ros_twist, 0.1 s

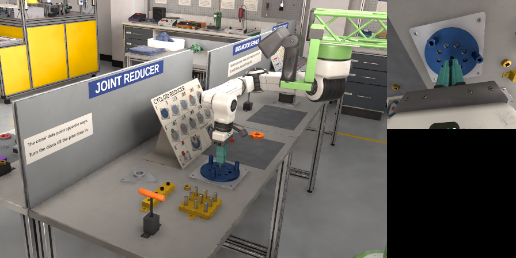R 660 78 916, 0 0 -100, 16 99 0, 9. Base. Camera 363 1418 1570, 27 -89 -36, -95 -31 4

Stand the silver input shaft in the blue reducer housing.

twist: {linear: {x: 0.000, y: 0.000, z: -0.023}, angular: {x: 0.01, y: -0.04, z: 0.00}}
gripper: {position: 0.000}
cmd_vel: {linear: {x: 0.000, y: 0.000}, angular: {z: 0.00}}
